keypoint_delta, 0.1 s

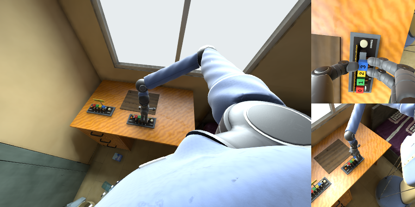R -89 827 463, -2 100 -3, -15 -3 -99, 19, tips 0 -22 158, 15 20 160, -15 20 160. Base. Head -30 53. Camera 1665, 0 80 60, 100 0 0

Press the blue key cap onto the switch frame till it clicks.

R499504500501500486505501515t500505498i500496498m500496498 B500500500
